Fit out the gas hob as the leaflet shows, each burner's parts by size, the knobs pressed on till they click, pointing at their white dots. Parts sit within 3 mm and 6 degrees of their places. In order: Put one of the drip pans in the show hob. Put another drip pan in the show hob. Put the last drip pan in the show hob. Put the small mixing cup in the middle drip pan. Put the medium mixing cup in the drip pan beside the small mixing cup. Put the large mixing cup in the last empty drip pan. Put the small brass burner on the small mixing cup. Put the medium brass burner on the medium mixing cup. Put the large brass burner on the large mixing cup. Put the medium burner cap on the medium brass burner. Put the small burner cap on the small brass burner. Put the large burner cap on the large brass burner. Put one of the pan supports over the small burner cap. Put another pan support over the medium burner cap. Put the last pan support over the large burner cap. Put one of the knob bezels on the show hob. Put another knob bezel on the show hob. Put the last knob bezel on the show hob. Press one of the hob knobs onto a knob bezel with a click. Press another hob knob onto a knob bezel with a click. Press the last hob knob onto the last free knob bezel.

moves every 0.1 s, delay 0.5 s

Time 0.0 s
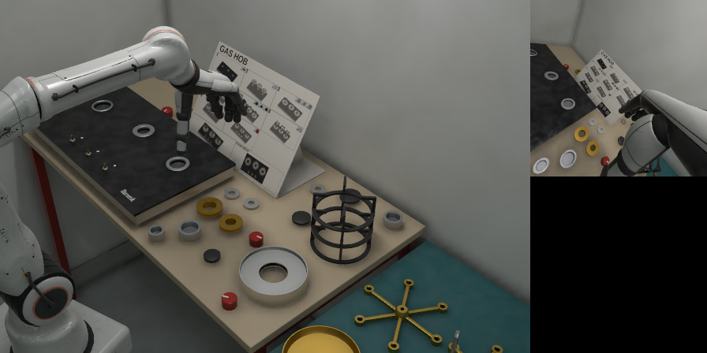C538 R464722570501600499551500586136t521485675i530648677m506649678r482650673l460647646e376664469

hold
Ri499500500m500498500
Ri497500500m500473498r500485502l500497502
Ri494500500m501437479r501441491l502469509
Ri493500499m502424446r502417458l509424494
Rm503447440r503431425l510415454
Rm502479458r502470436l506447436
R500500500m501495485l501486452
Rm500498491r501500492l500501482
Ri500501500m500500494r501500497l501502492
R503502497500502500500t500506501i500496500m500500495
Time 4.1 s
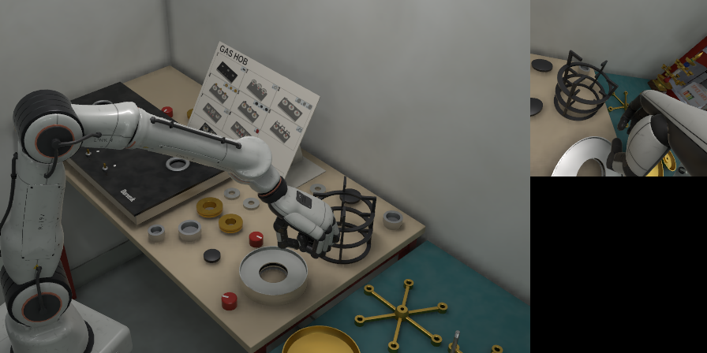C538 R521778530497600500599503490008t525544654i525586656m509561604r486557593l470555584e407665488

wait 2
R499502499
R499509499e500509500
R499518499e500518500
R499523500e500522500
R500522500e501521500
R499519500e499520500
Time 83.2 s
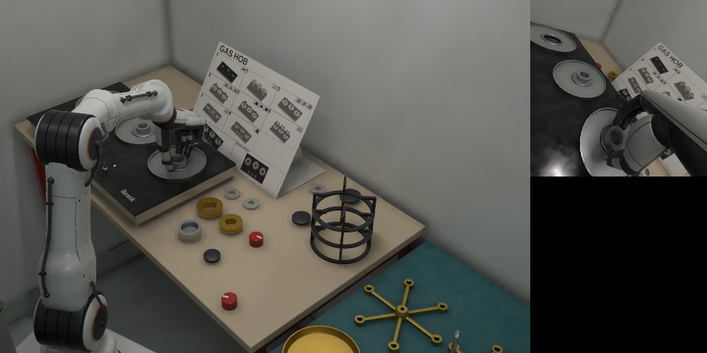C538 R439782627500600498538502593054t521529677i534603678m509606678r486560581l469559574e411681501

R501496499r500500503l500500502
R501488499l501500502
R501480496500499500500t500496500i500504500m500504500r500501502
R502476486500496500500t500494500i500506500m500506500r500501502
R505478474500492501500
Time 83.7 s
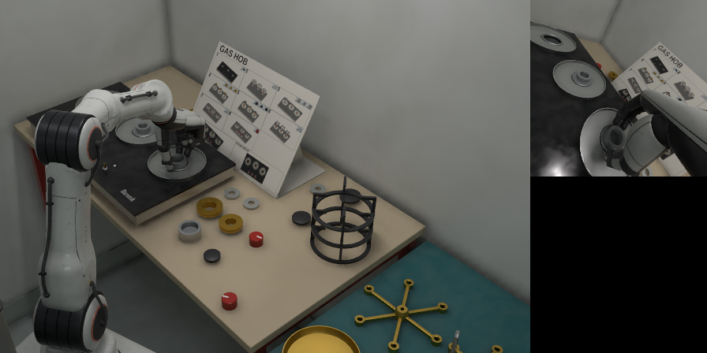C538 R439782627500600498538502593054t521529677i534604678m509605678r486556590l470556582e411681501

R509486462500488501500
R511497455500485500500
R511504453500485500500
R510508453499485501500
R510512453499485501500
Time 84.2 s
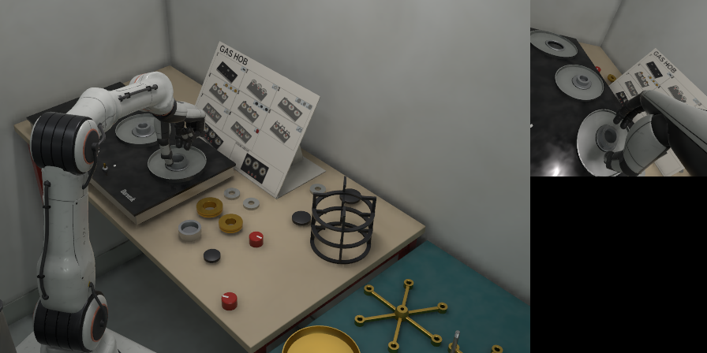C538 R440774623501600498534501594063t521524677i534609678m509609678r486557594l470556585e410679497

R511514454499485501500
R511515455499485501500
R510515458498486501500
R508515463498488500500
R507514469498490500500
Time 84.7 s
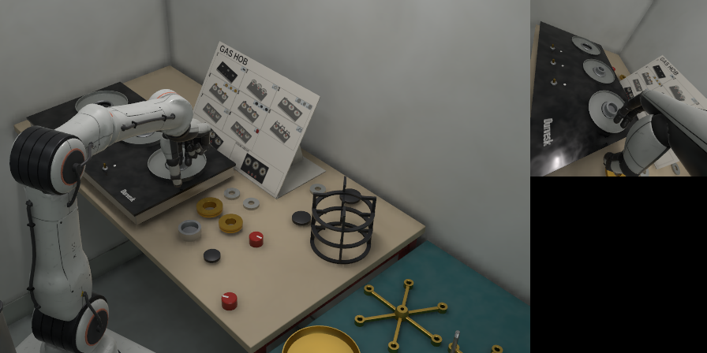C538 R445774599501600499507501600066t521523677i534610678m509610678r486557594l470556585e408676479

R506512477499493501500
R504510483499495501500
R502508489498497500500
R502506494498498500500
R501503497
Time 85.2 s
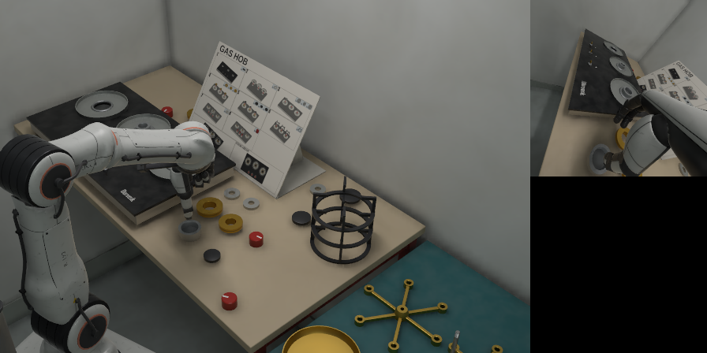C538 R450783576502600499480501598066t521523677i534610678m509611678r486557594l470556585e404675470

R501501498
hold
R500500499
hold
hold
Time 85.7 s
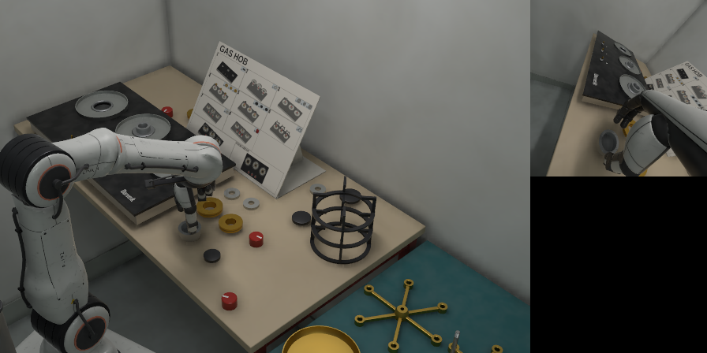C538 R452787571501600498474502597066t521523677i534610678m509610678r486557594l470556585e405675471

hold
hold
R500500500
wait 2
R500503500
R500507500
R499511499
R500513499
R500512499
R500508500
R500505500
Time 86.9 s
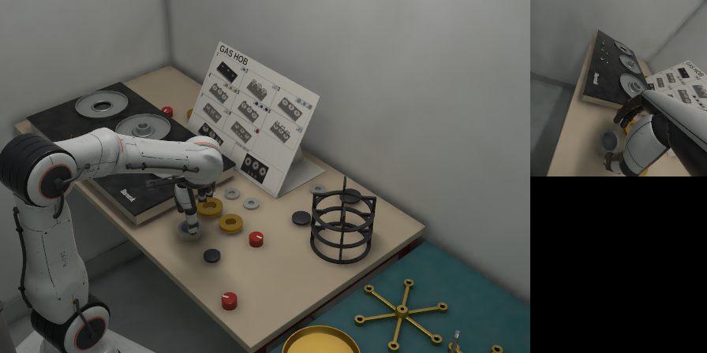C538 R452788571501600498474503597066t521523677i534610678m509611678r486557594l470556585e405675472

R500503499
hold
hold
hold
Rt501507500i500495500m500494500
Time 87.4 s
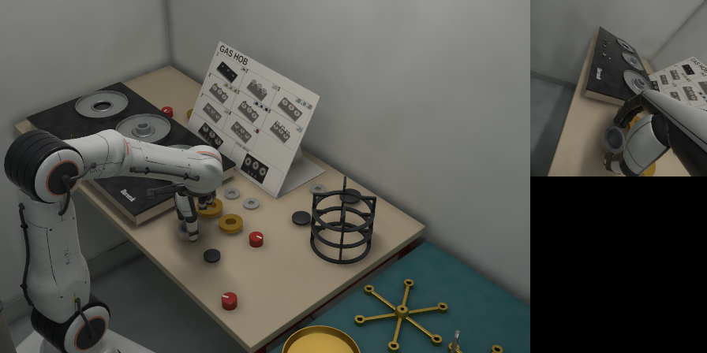C538 R452794571501600497474503597066t521523677i534610678m509611678r486557594l470556585e407675474

Ri500489500m500489500
Rt500506500i500489500m500489500
Rt500505500i500495500m500495500
Rt500502500i500501500m500500499
Rt501507499i500500499m500499499r500500498l500500498
Rt501510498i499497499m500496498r500500496l500500496
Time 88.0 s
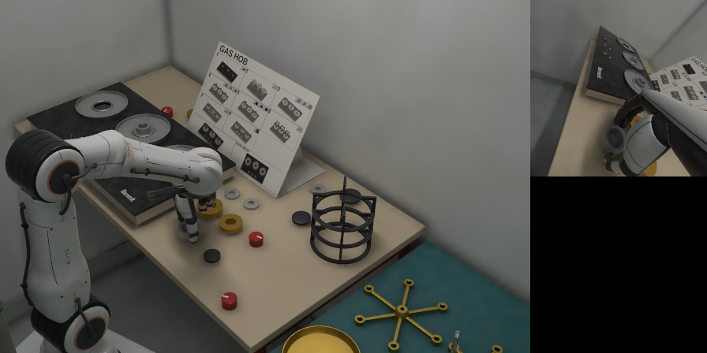C538 R452794570501600498474503597064t521524677i534609678m509609678r486557594l470556585e408675474

Rt501510498i499495499r500500496l501500496
Rt500510498i499494499m499493498r500500496l501501496
Rm499494499r500500496l501501496
Rr499500496
Rr499501496l500501497
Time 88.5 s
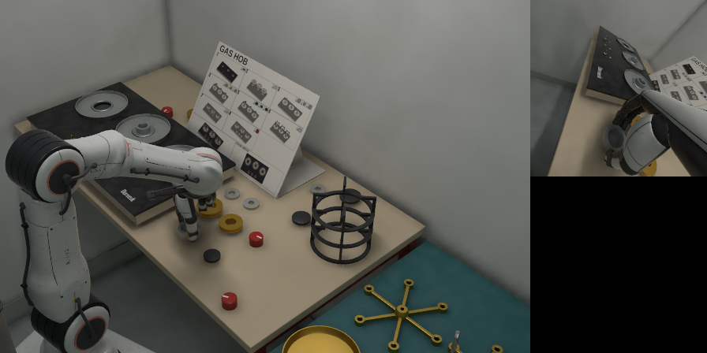C538 R452794570501600497474503597052t522529677i534602678m509602678r486557593l470556583e408675474

Rr500501496l500501497
R500496500
R500490501r500501496l500501497
R497484504
R494479510
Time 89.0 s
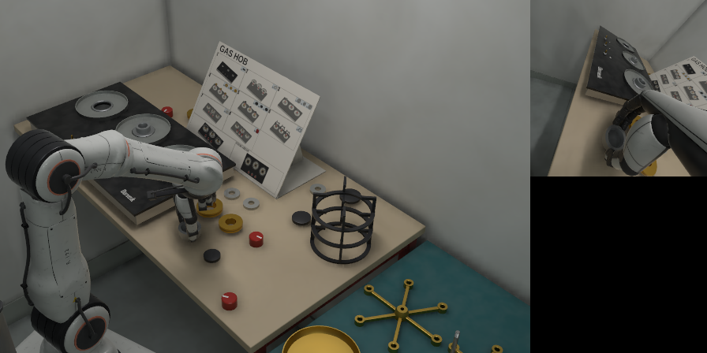C538 R452795570501600497474503597050t521530676i533601678m509602678r486557586l470557577e408675474

R491475518500501500500r499502499l500501499
R487472525
R484471531500501500500
R481470536r500502499
R480472538501501501500
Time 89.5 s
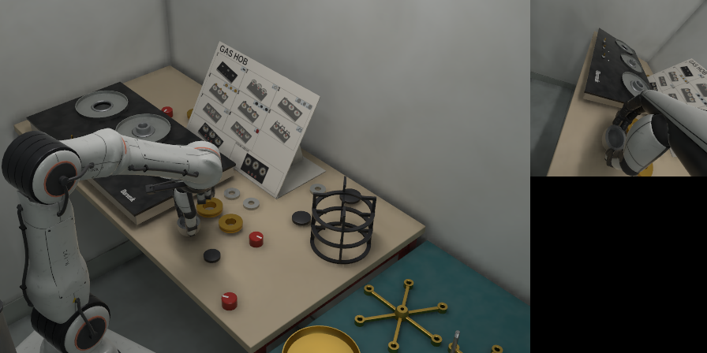C538 R451790572501600498474503597050t521530676i533601678m509602678r486558581l469559573e407675473

R481475538501502501500
R483483534
R485491529501501500500
R489498520
R494504511
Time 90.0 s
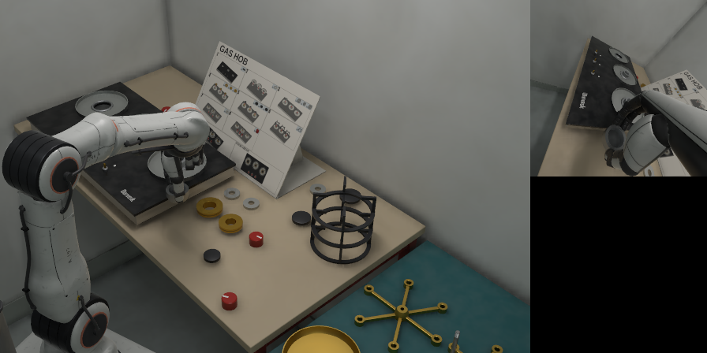C538 R443775588501600497476503597050t521530676i533601678m508602678r486561580l469560572e406675474

R498505504
hold
hold
R500499499
hold
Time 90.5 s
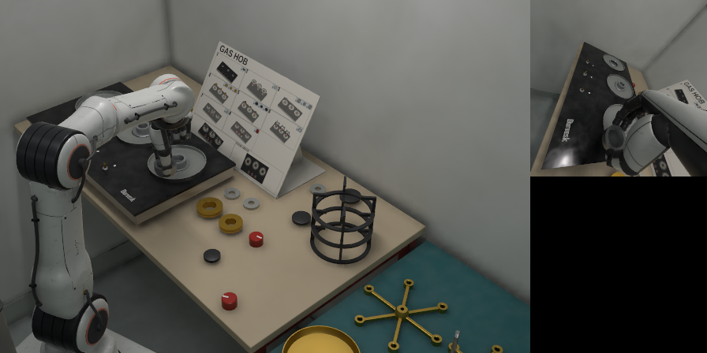C538 R435769604501600496478504598050t521530676i533601678m509602678r486561579l469560572e409676483

B501503500
B505513500
B509527500
B513540500
B517549500
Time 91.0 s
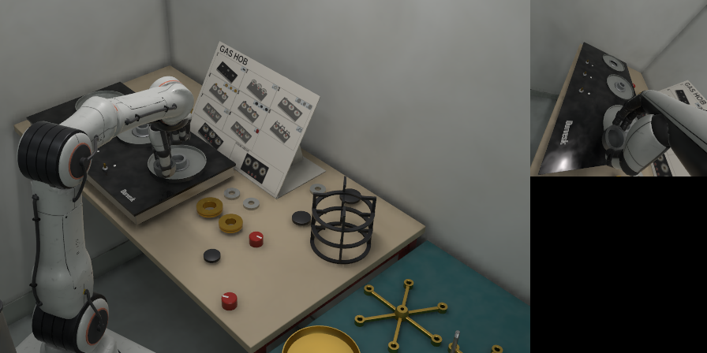C538 R434770605501600497478503598050t521530676i533601678m508602678r486561579l469560572e409676483

B519554500
B519554500
B517550500
B514543500
B511533500
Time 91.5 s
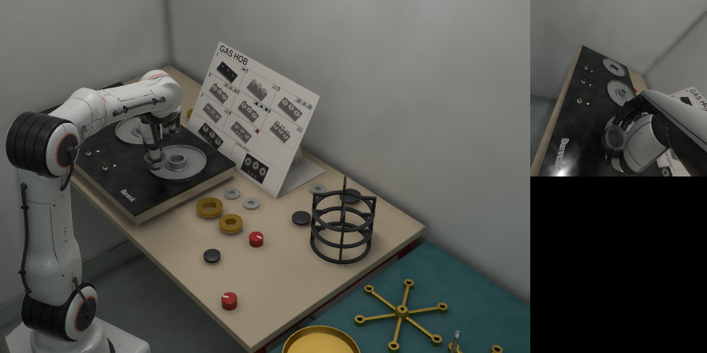C538 R425770615500600498478502598050t521530676i533601678m508602678r486561579l469560572e402676492

B507519500
hold
Rt499510499
hold
hold
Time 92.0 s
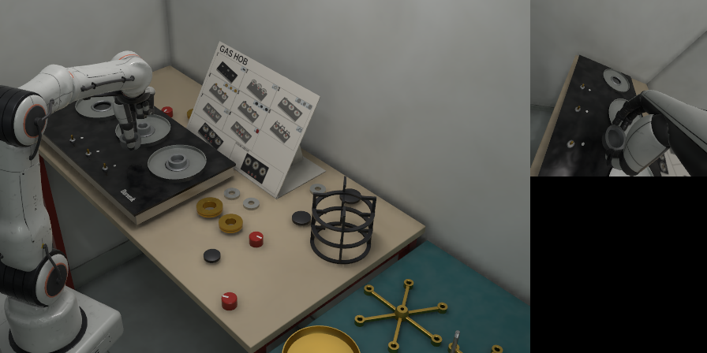C538 R406771637501600497478503598050t521530676i533601678m508602678r486561579l469560572e383676514

hold
hold
hold
R497499505
R494499512
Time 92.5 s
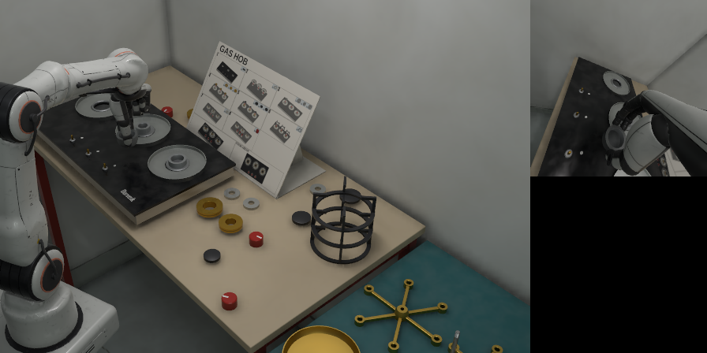C538 R405770639501600497478503598050t520529677i533601678m508602678r486561579l469560572e379676518

R491500519500501500500
R488499525
R484500532501501500500
R481500538501502500500
R478500544501502500500t502510498m501494498
R477499547501502500500
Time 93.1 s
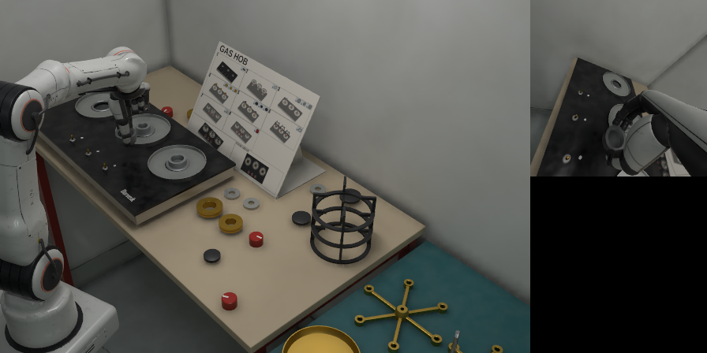C538 R403771642501600497478503598050t520529677i533601678m508602678r486561579l469560572e380677520

R476500549502502500500
R476500549502502500500
R477501547502502500500
R477501545502502500500
R480502540503502500500
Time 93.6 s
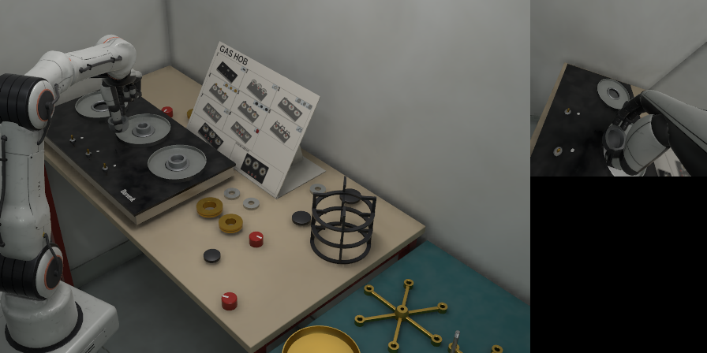C538 R394771661501600497481504598050t520529677i533601678m509602678r486561579l469560572e381681534

R483503534503502500500
R488503526
R491503519502501500500
R495503512
R497502507
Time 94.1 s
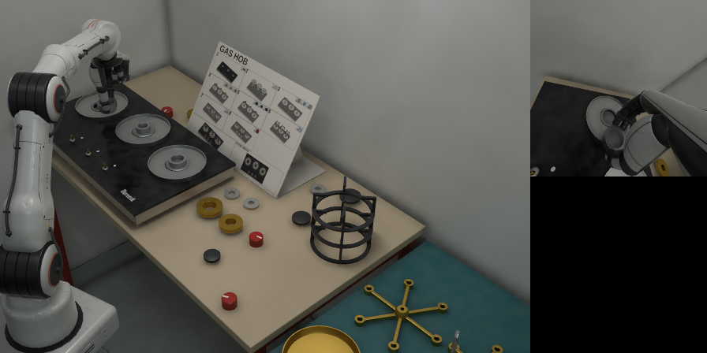C538 R382772688501600496485504599050t521529677i533601678m510601678r486561579l469560572e380692557

R499501502
R499499500
hold
R500499499
hold
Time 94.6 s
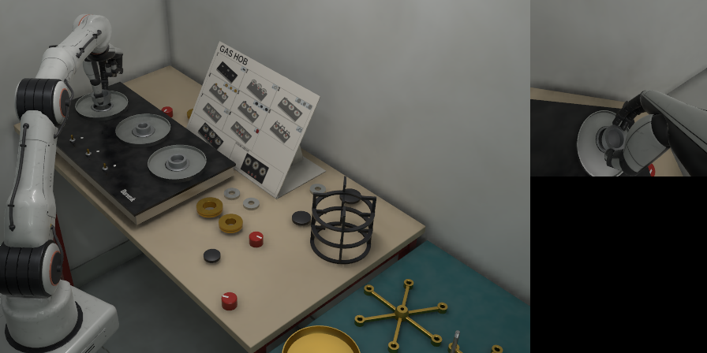C538 R375775702501600497487503599050t521529677i533601678m510601678r486561579l469560572e378702568

hold
hold
hold
R501498498
R501497498
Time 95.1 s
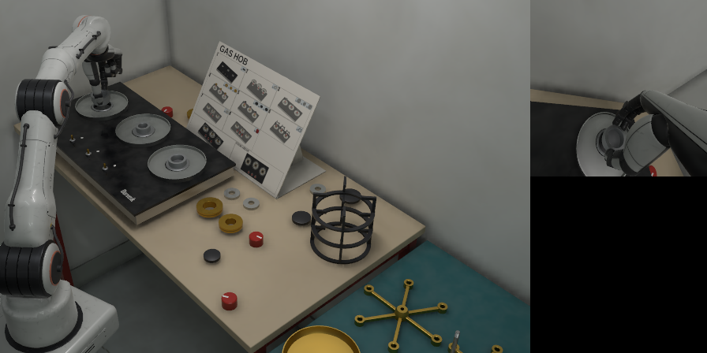C538 R375776703501600498487502599050t521529677i533601678m510601678r486561579l469560572e377703569

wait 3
R500500499
R500502499
R500504499
R501504499
R501504499
R500504499
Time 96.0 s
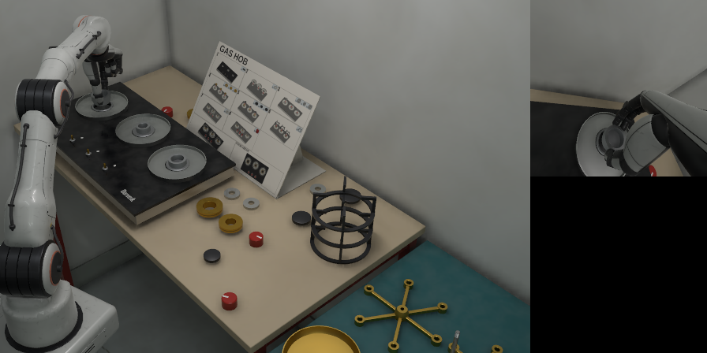C538 R375776703501600498487502599050t521529677i533601678m510601678r486561579l469560572e378702568

R500504498
R500504498
R501504499
R500505499
R500504499t500506499i500498500m500497499
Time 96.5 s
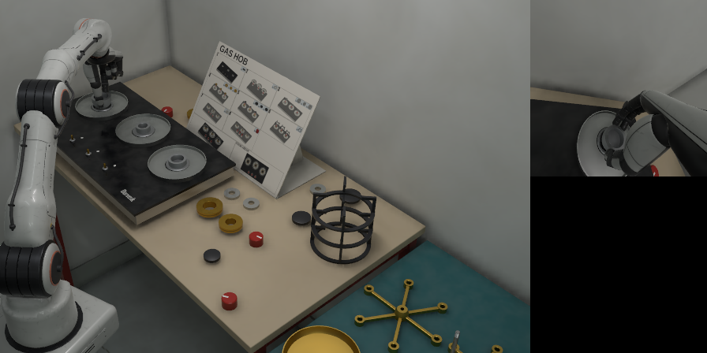C538 R375778703501600498487502599050t521529677i533601678m510601678r486561579l469560572e378703569

R500501498500500500500t500501500i500499500m500499500
Rt500499500i500501500m500501500
Rt500498500i500502500m500502500
R501499499t500498500i500502500m500502500
Rt500497500i500503500m500503500
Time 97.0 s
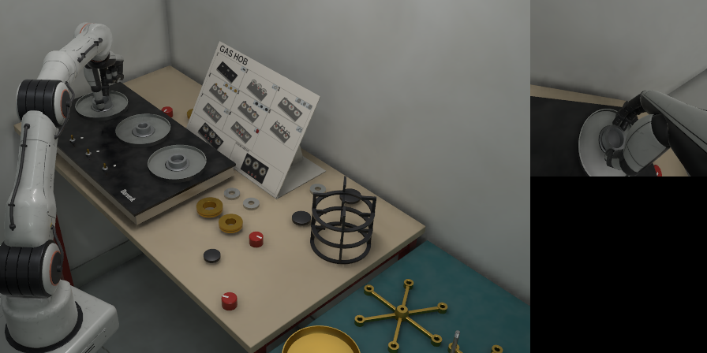C538 R375781703501600498487502599050t521529677i533601678m510601678r486561579l469560572e378703569

Rt500497500i500504500m500505500r500499502l500499502
Ri500504500r500497509l501497507
Rr500498506l501498505
Rm499500500r500496506l502497505
Rr500497505l501498504
Rl501498504
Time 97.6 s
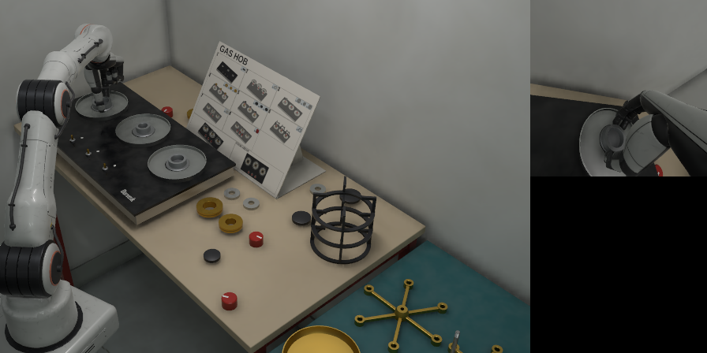C538 R375782703501600498487502599058t521526677i534605678m510605678r486561579l469560572e378703569

Rr500500503
Rr500501502l500500502
Rr500501502
R500494499r500501502l500501502
R500484499
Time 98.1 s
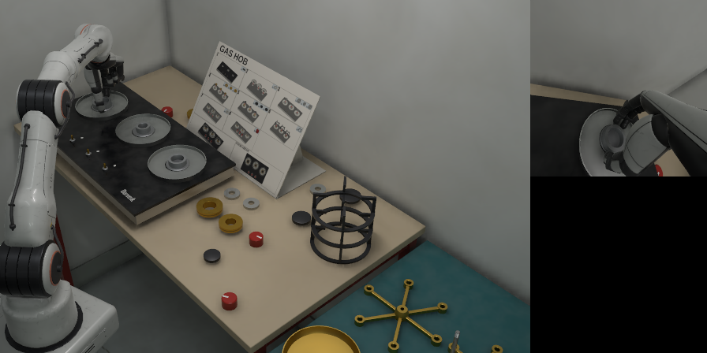C538 R375782703501600498487502599062t521524677i534608678m509608678r486556590l470555581e378703569

R500478498
R500481498
R500487499
hold
hold
hold
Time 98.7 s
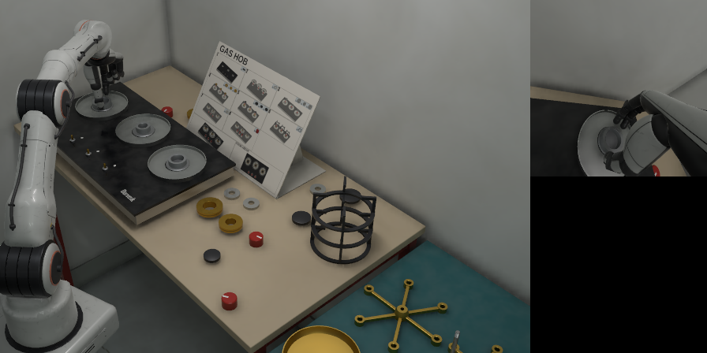C538 R375778703501600498487502599062t521524677i534608678m509608678r486557594l470555584e378703569

Ri500502500
Rt500492501i498511502m499489496
Rt500478502i494525502m498464472
Rt500467500i492529500m499460449
Rt501474499i492523498m501470445
Rt500482496i493516496m502489460
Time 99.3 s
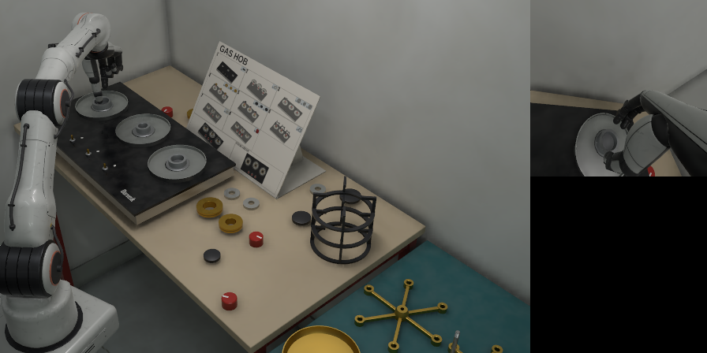C538 R375774703501600498487502599062t521524677i534608678m509608678r486557594l470555584e377703569

Rt500492498m501496484
Rm501499492
Ri500501500m500501496
Rm500501496
hold
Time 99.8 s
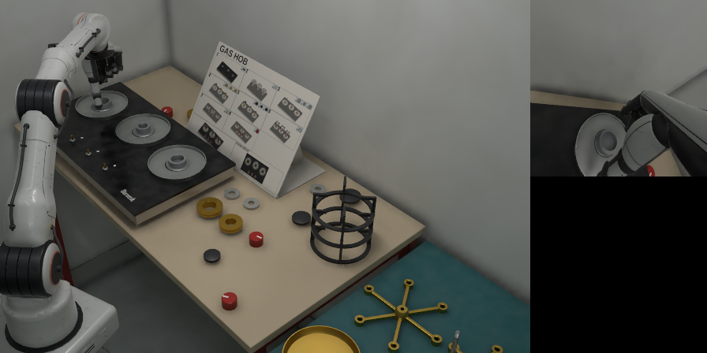C538 R375774703501600498487502599091t522490677i524643678m508563620r486557594l470555584e377703569

R504497499t500509501i500496501
R512495499500501499500t500515501i500491501
R522494500500503498500t500515501i500488501
R532496502500504497500t500512500i500489499
R541498503501505496500t500513500i500490499
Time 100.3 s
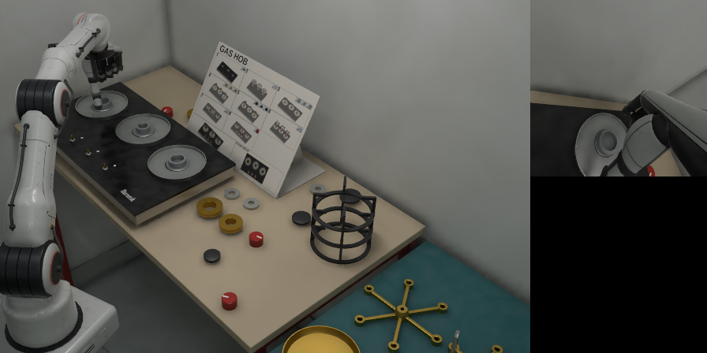C538 R375774703501600498487502599099t521484675i522647677m509562606r486557594l470555584e377703569

R549501503501506495500t500514500i500489500
R553502503500506494500t500513500i500486500
R553503503500506494500t500511500i500487500
R553505503500506494500t500510500i500488500
R554506504501506494500t500501500i500498500
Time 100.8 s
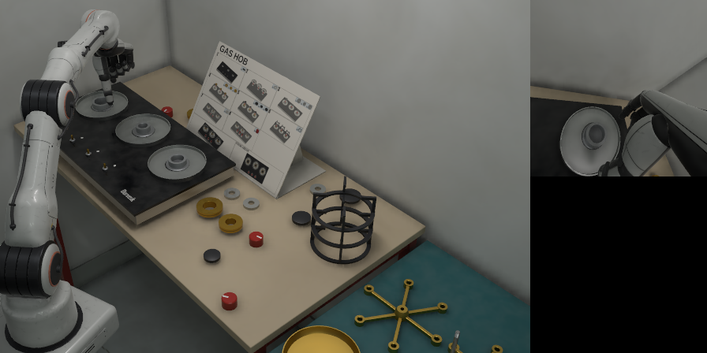C538 R386772704504600498492502600072t522503677i522631678m509562605r486557594l470555584e380704569

R552510504500506494500t500504500i500494500m500500497r500501497l501501498
R550513503500506494500t500501500i500497500m500499500r499500500l501500500
R545515503500506494500t500501500i500498500m500500501r500500501
R539516503500505495500t500506500i500494500m500500499r500500499l500500499
R530516502500503496500t500501500i500499500m500501500r500500501l500500501
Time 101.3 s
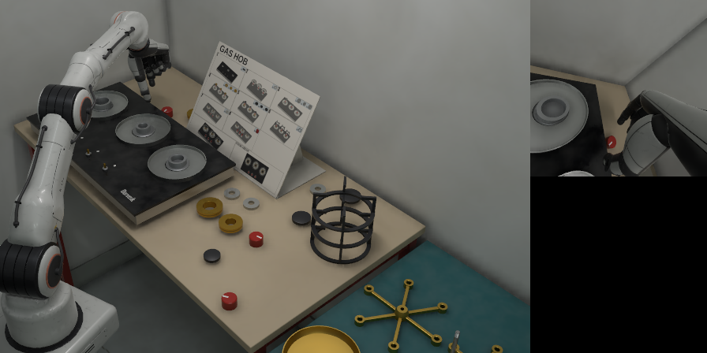C538 R415774706514599497503503600043t521522677i522612678m509562605r486557594l470555584e388709573

R520515501501502497500t500505500i500495500m500500499r500500499l500500499
R512512500501502498500t500498500i500502500m500500502r500500501l500500501
R506509500
R503506500t500498500m500500501r500500501
R501503499500500499500
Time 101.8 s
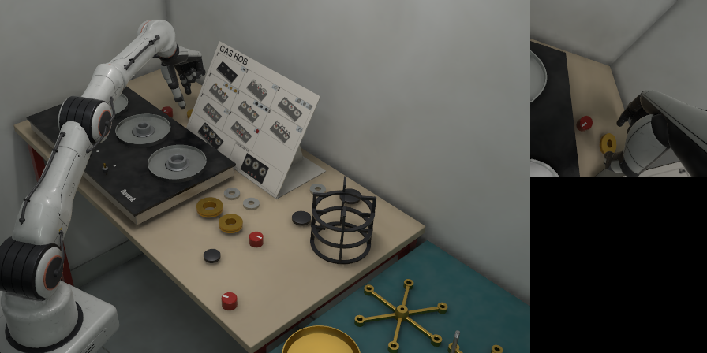C538 R441784708522597494514503599036t521526677i522606678m509562604r486557592l470556583e397722579

R500501499
hold
hold
hold
R500503498
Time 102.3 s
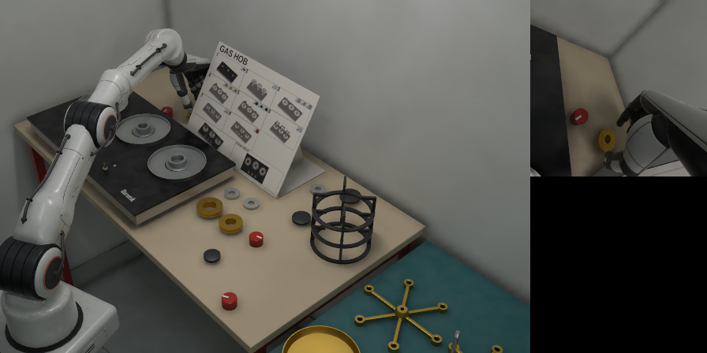C538 R445788709524597494516502599038t521525677i522608678m509562606r486557594l470556584e398724580

R500508498
R500512499
R500513499
R500511499
R500507499
R500504499
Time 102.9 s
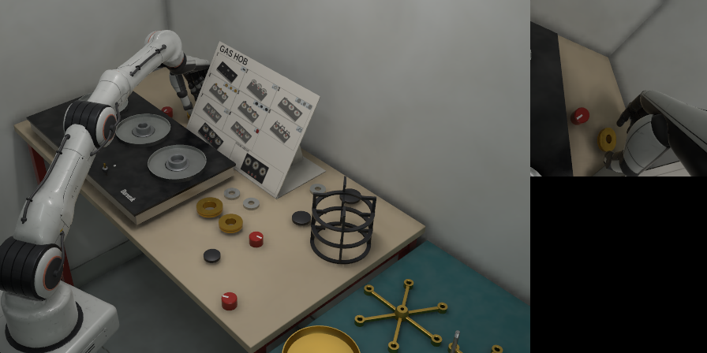C538 R445790709524597494516502599038t521525677i522608678m509562606r486557594l470556584e398724580

R500503499
hold
hold
hold
Rt500507500i500495500
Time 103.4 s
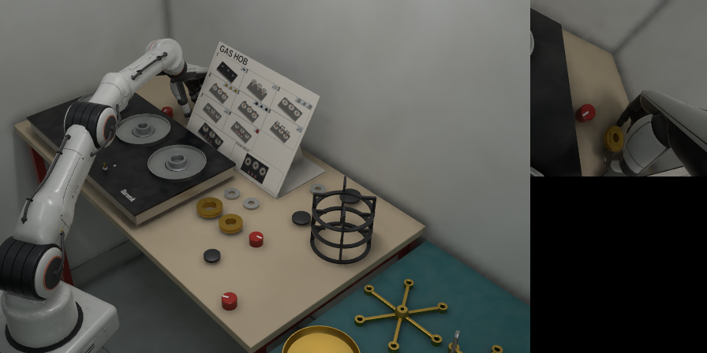C538 R445796709524597494516502599038t521525677i522608678m509562606r486557594l470556584e398725581

Rt500512500i500489500
Rt500503500i500498500
Rt500504499i500496499m500500497r500500497l501500498
Rt501507498i501493498m500499495r500500496l501501496
Rt501508498m500500495r500500496
Rt500509499i500491499m500500495r500500496l501501496
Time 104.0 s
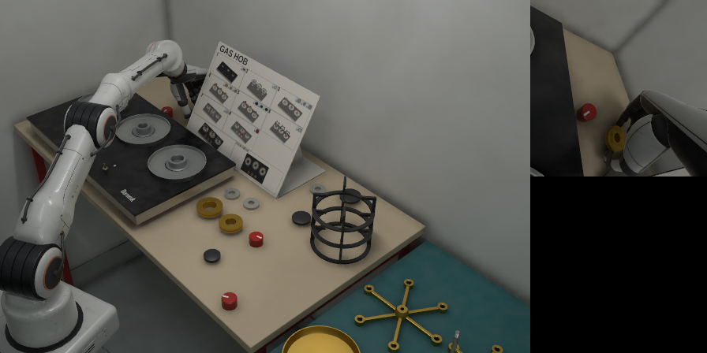C538 R445797709524597494516502599033t521528677i522605678m509562605r486557594l470556584e398725581

Rm500500495r500500496l501501497
Rm500500496r500501496l500501497
Rm500500496r500501496l500501497
Rm500500496r500501496l500501497
R500495498m500500496r499501496l500501497
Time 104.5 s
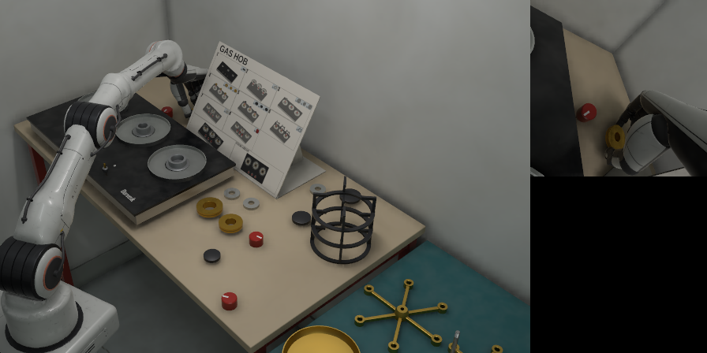C538 R445797709524597494516502599028t522532676i522602677m509561600r486557589l470557581e398725581

R499488498t500509498m500501496r499501497l500501497
R495479498
R486473497m500502498r500502498
R476471491500501500500
R468470484
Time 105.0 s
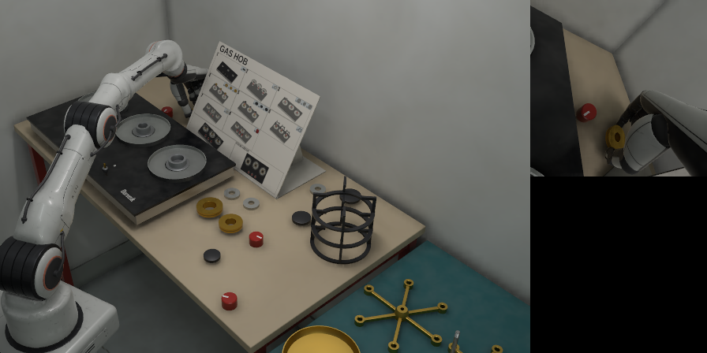C538 R445797709524597494516502599028t521532677i521601678m509562593r486558583l470558575e398725581

R465471475500501500500
R467474465500502500500
R472477458499502500500
R475481451
R477485449499502501500
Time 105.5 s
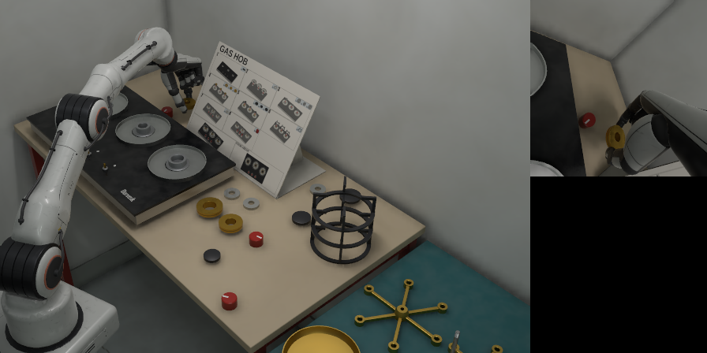C538 R437785706524597494517502599028t521533676i521602678m509564589r486560580l469559573e394718578

R480490452
R481495460498502501500
R483501471
R487504481
R492505489498501500500
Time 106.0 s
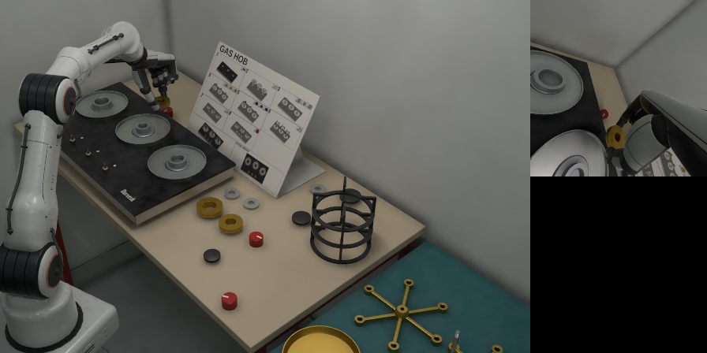C538 R420773686524597495519500598029t521533676i521602678m509564589r486560580l469559573e385694558

R496504494
R499503497
R500501498
hold
hold
